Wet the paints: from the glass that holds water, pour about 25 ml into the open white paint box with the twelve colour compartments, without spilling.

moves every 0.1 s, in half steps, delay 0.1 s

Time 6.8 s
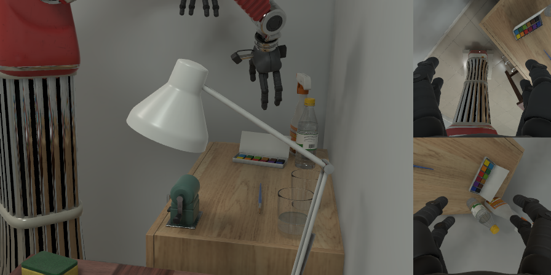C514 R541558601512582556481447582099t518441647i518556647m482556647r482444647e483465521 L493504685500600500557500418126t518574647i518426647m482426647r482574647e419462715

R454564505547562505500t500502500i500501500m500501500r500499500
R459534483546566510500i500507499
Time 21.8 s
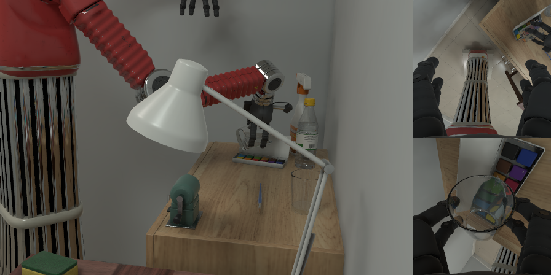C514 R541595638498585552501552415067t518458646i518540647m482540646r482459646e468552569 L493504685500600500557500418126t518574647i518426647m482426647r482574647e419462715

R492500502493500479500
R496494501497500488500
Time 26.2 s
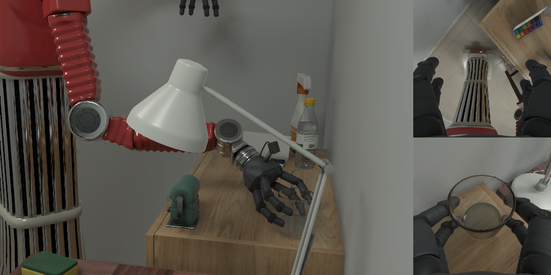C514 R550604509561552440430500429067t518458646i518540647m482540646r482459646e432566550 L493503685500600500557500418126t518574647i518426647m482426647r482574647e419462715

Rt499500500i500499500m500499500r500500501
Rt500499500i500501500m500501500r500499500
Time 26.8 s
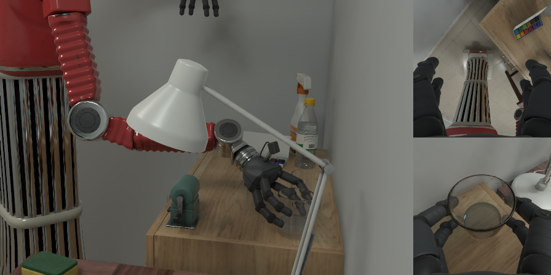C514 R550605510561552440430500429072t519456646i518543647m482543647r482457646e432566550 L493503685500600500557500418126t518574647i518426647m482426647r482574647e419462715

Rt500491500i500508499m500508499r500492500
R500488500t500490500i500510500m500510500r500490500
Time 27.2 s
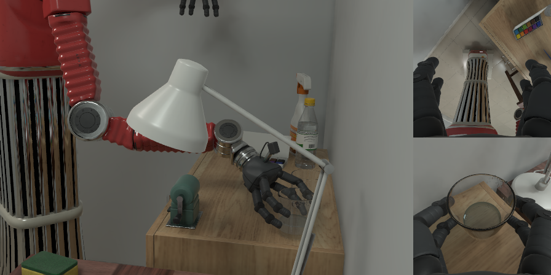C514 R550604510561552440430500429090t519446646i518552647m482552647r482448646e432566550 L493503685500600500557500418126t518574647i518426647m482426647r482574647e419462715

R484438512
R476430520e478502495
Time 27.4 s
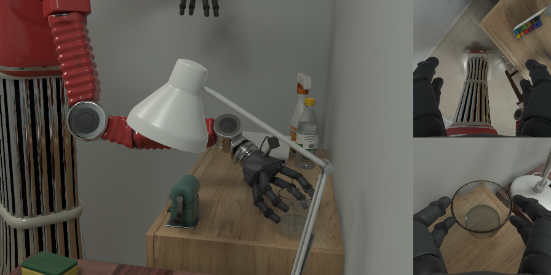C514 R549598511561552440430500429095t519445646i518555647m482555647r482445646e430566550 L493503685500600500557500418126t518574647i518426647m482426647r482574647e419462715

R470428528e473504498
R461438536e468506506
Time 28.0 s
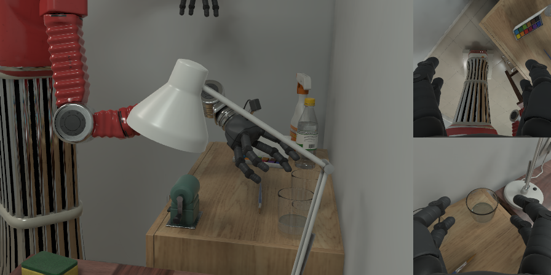C514 R537581522561552440430500429095t519444646i518555647m482555647r482445646e420569552 L493503685500600500557500418126t518574647i518426647m482426647r482574647e419462715

R478490520
R490496509
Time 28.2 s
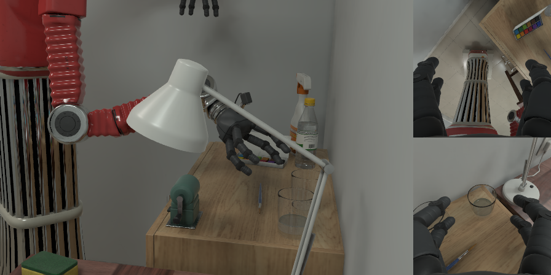C514 R534580525561552440430500429095t519444646i518555647m482555647r482445646e418569554 L493503685500600500557500418126t518574647i518426647m482426647r482574647e419462715

hold
R498498500
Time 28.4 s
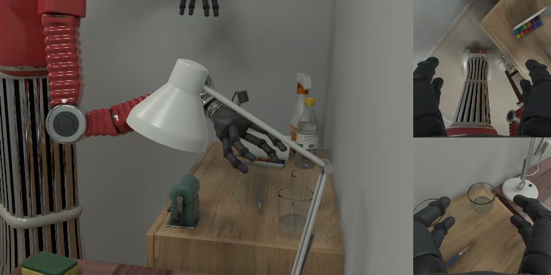C514 R533580526561552440430500429095t519444646i518555647m482555647r482445646e418569554 L493503685500600500557500418126t518574647i518426647m482426647r482574647e419462715

hold
hold
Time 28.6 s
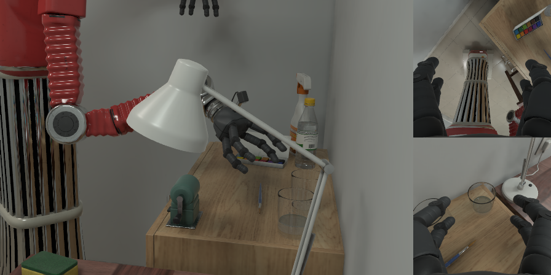C514 R533580526561552440430500429095t519444646i518555647m482555647r482445646e418569554 L493503685500600500557500418126t518574647i518426647m482426647r482574647e419462715

hold
hold
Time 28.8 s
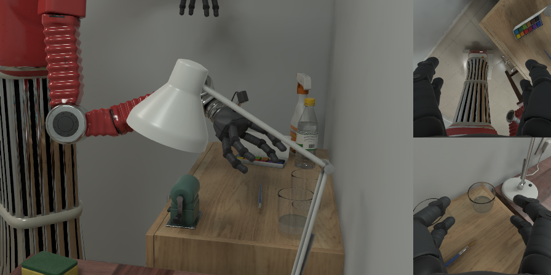C514 R533580526561552440430500429095t519444646i518555647m482555647r482445646e418569554 L493503685500600500557500418126t518574647i518426647m482426647r482574647e419462715

hold
hold
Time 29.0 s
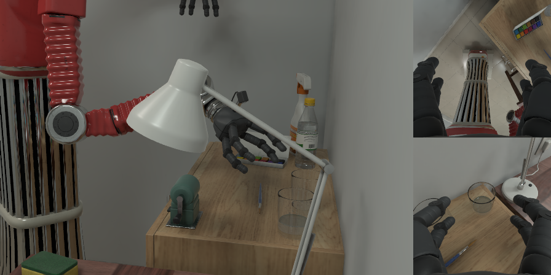C514 R533580526561552440430500429095t519444646i518555647m482555647r482445646e418569554 L493503685500600500557500418126t518574647i518426647m482426647r482574647e419462715

hold
hold
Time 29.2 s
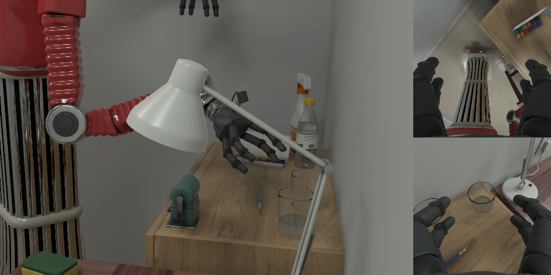C514 R533580526561552440430500429095t519444646i518555647m482555647r482445646e418569554 L493503685500600500557500418126t518574647i518426647m482426647r482574647e419462715

hold
hold
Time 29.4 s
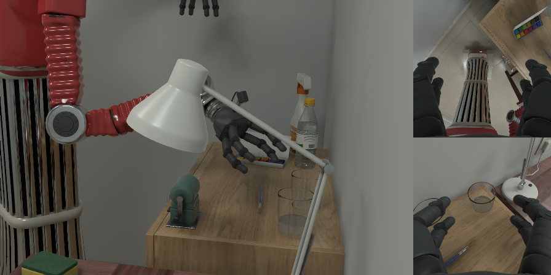C514 R533580526561552440430500429095t519444646i518555647m482555647r482445646e418569554 L493503685500600500557500418126t518574647i518426647m482426647r482574647e419462715

hold
hold
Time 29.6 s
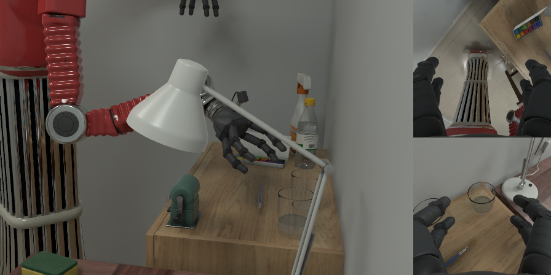C514 R533580526561552440430500429095t519444646i518555647m482555647r482445646e418569554 L493503685500600500557500418126t518574647i518426647m482426647r482574647e419462715

hold
hold
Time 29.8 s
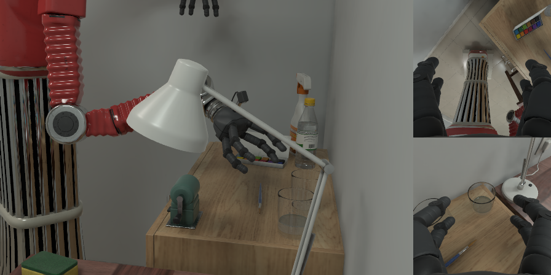C514 R533580526561552440430500429095t519444646i518555647m482555647r482445646e418569554 L493503685500600500557500418126t518574647i518426647m482426647r482574647e419462715

done
